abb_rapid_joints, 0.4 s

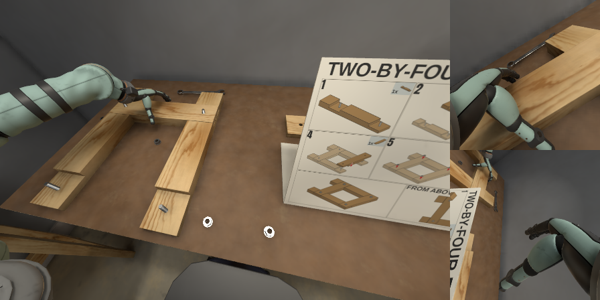R joints 108 81 -36 87 138 -106 16, 543 -265 361, 34 -2 -94, 54 82 18, 81, tips 13 -10 103, 18 89 104, 3 90 105. L joints 70 89 -54 95 109 -54 46, 609 345 31, -2 -35 -94, -100 -1 2, 81, tips 13 26 94, 18 -104 94, 4 -105 96. Torso joints 137. Base. Camera 219 17 375, 58 15 -80, 19 -98 -5
T_ROB_R: MoveAbsJ [108.5,80.5,-35.8,86.8,138.2,-105.9,15.5], vmax, fine, tool0;
T_ROB_R: g_MoveTo 80.6;
T_ROB_R: Set_thumb [12.7,-10.5,103.3];
T_ROB_R: Set_index [17.8,89.1,104.2];
T_ROB_R: Set_middle [3.4,89.7,105.2];
T_ROB_L: MoveAbsJ [70.3,88.9,-54.0,95.5,109.3,-53.7,46.3], vmax, fine, tool0;
T_ROB_L: g_MoveTo 80.6;
T_ROB_L: Set_thumb [12.5,26.2,94.1];
T_ROB_L: Set_index [17.8,-104.4,94.3];
T_ROB_L: Set_middle [3.5,-104.9,95.7];
Set_torso [137.3];
Set_base [0.0,0.0,0.0];

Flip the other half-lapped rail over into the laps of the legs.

T_ROB_R: Set_thumb [12.6,-10.3,103.3];
T_ROB_R: Set_index [17.8,89.0,104.3];
T_ROB_R: Set_middle [3.4,89.6,105.3];
T_ROB_L: MoveAbsJ [74.8,89.4,-53.0,96.4,111.3,-59.7,50.6], vmax, fine, tool0;
T_ROB_L: Set_thumb [12.5,16.0,98.8];
T_ROB_L: Set_index [17.7,-96.2,98.7];
T_ROB_L: Set_middle [3.5,-99.7,97.7];
Set_base [0.0,0.1,0.0];
